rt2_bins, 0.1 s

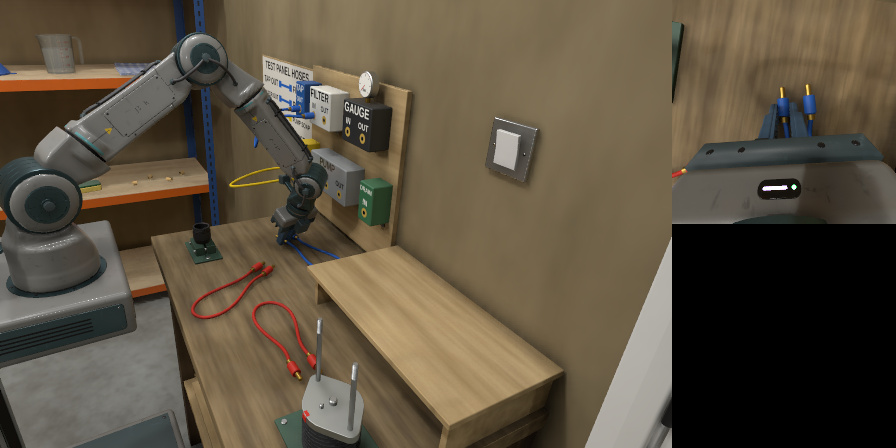R 576 103 15, -10 46 -88, 97 22 0, 15. Camera 127 -888 582, 47 77 -43, 86 -51 5

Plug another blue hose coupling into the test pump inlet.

0 128 127 139 126 127 126 254
